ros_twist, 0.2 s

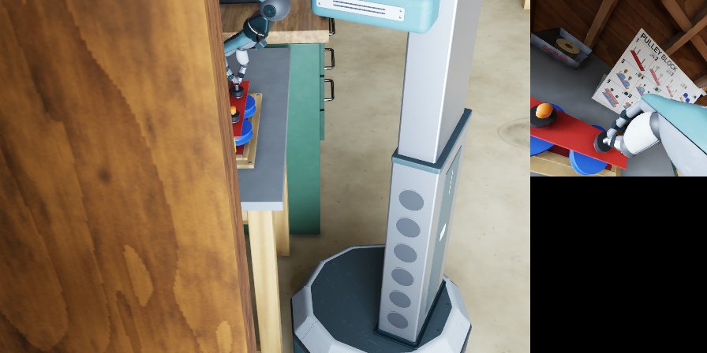R 411 74 984, 0 0 -100, 99 16 0, 0, tips 14 38 123, 22 45 122, 6 62 126. Base. Camera -408 1299 1847, 40 -66 -63, -87 -48 -6

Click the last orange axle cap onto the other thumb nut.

twist: {linear: {x: 0.003, y: 0.021, z: -0.016}, angular: {x: 0.00, y: 0.00, z: 0.05}}
gripper: {position: 0.000}
thumb: {thumb_x: 0.000, thumb_y: 0.000, thumb_z: 0.000}
index: {index_x: 0.000, index_y: 0.000, index_z: 0.000}
middle: {middle_x: 0.000, middle_y: 0.000, middle_z: 0.000}
cmd_vel: {linear: {x: 0.000, y: 0.000}, angular: {z: 0.00}}
